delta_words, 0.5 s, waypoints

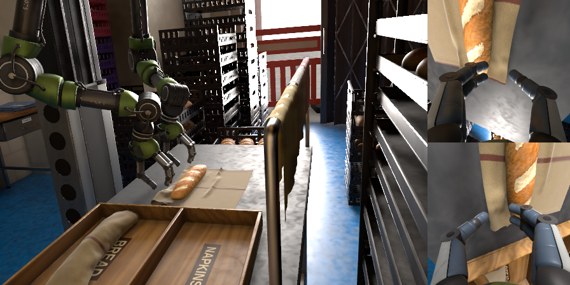R -197 420 1018, 32 94 -9, 91 -33 -27, 35, tips 0 -26 145, 12 25 147, -12 26 146. L -141 419 1205, 31 95 -9, -91 32 26, 35, tips 0 26 145, 12 -26 147, -12 -26 146. Base. Camera 470, -2 29 96, 100 8 0

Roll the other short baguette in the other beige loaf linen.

R left 7 down 14 away 2 tipaway 2 tipleft 9 open 1t500500501i500500500m500500500 L left 6 down 14 away 2 tipaway 3 tipleft 9 close 1t500500501i500500501m500501501 B500500500
